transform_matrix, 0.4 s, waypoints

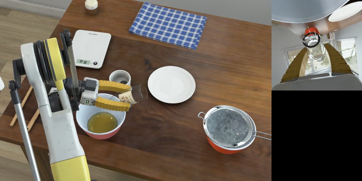R 363 -312 952, -48 -84 -26, 87 -50 0, 54. Camera -349 39 2026, 54 -29 -79, -48 -88 -1
matrix: 0.126 0.866 -0.483 0.363 0.226 -0.500 -0.836 -0.312 -0.966 -0.003 -0.259 0.952; gripper: 0.054

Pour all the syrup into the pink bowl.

matrix: 0.253 0.865 -0.434 0.358 0.438 -0.502 -0.746 -0.321 -0.863 -0.001 -0.505 0.931; gripper: 0.044
